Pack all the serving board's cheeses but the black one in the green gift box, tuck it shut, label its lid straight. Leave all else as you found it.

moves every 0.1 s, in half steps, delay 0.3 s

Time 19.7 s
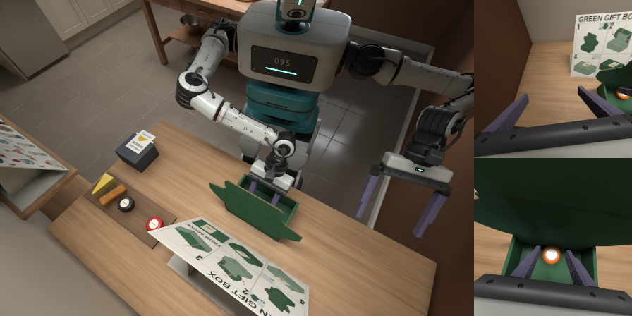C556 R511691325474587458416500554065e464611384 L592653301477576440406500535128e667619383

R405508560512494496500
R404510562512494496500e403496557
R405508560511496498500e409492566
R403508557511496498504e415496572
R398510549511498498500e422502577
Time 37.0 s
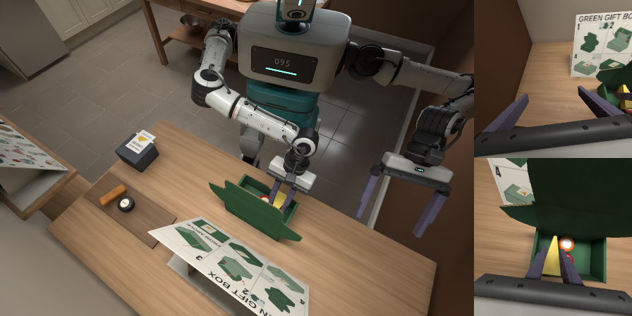C556 R530688324480593470416499554033e479612382 L592653301477576440406500535128e667620383

hold
R498498499
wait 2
R497526497e503508499
R496552494e505522498
R498566493e510532497
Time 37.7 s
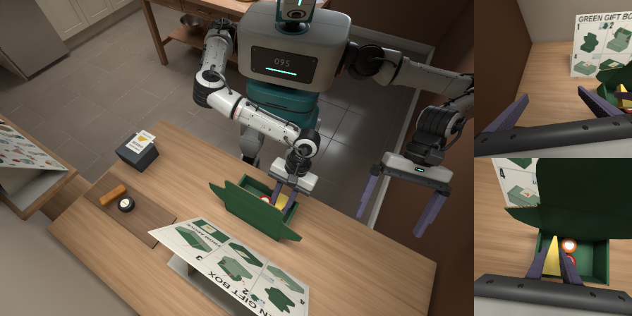C556 R529688323480593469415500553033e479612382 L592653301477576440407500535128e667620383

R498566495498500499500
R499556497
R500544500
R500534500
R500528500500500500510
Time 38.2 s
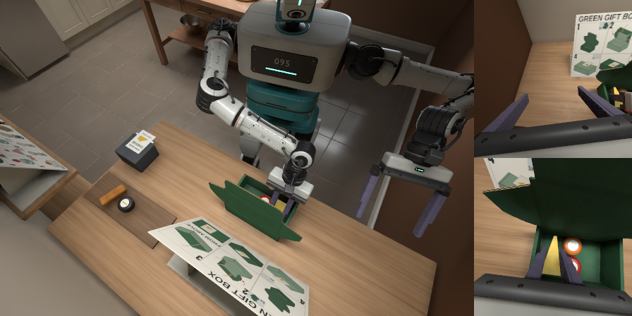C556 R529702322480593468415500553033e480620381 L592653301477576440406500535128e667620383

R500516500500500500509
hold
hold
hold
hold
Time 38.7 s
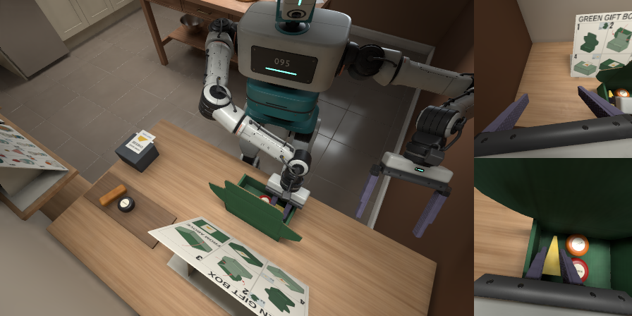C556 R529710322480593468415500553033e481624381 L592653301477576440406500535128e667620383

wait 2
R500476500
R500448500
R501426503e494452500
R500418506
R478422517502502501500
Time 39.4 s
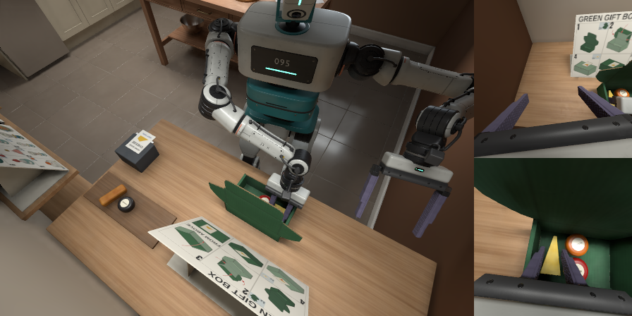C556 R529706322480593468415500553042e480621381 L592653301477576440407500535128e667620383

R449438532504502500503
R422466543
R403494553505502498504e398480526
R395506556507504498500e395486535
R391508555507504498500e398490543
